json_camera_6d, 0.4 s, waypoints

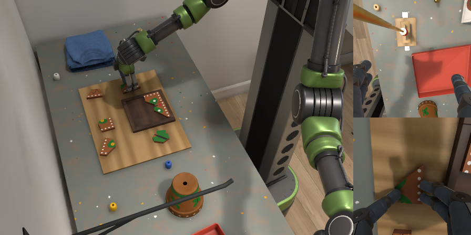R -192 -130 1565, 0 64 77, 51 66 -55, 31, tips 0 -28 145, 12 21 147, -12 20 147. L 242 366 871, -2 63 78, -98 16 -15, 126, tips 0 75 145, 12 -74 147, -12 -74 147. Base. Camera 1164, 0 -63 -77
{"right": {"position": [-0.192, -0.130, 1.565], "rotation": [0.858, -0.395, 0.330, 0.514, 0.661, -0.546], "gripper": 0.031, "thumb": [0.000, -0.028, 0.145], "index": [0.012, 0.021, 0.147], "middle": [-0.012, 0.020, 0.147]}, "left": {"position": [0.242, 0.366, 0.871], "rotation": [0.219, 0.760, -0.612, -0.976, 0.158, -0.152], "gripper": 0.126, "thumb": [0.000, 0.075, 0.145], "index": [0.012, -0.074, 0.147], "middle": [-0.012, -0.074, 0.147]}, "base": [0.000, 0.000, 0.000]}

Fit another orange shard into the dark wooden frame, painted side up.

{"right": {"position": [-0.193, -0.132, 1.564], "rotation": [0.858, -0.394, 0.329, 0.513, 0.663, -0.544], "gripper": 0.016, "thumb": [0.000, -0.005, 0.137], "index": [0.012, 0.003, 0.141], "middle": [-0.012, 0.002, 0.140]}, "left": {"position": [0.242, 0.365, 0.871], "rotation": [0.219, 0.759, -0.613, -0.976, 0.158, -0.152], "gripper": 0.126, "thumb": [0.000, 0.075, 0.145], "index": [0.012, -0.074, 0.147], "middle": [-0.012, -0.074, 0.147]}, "base": [0.000, 0.000, 0.000]}
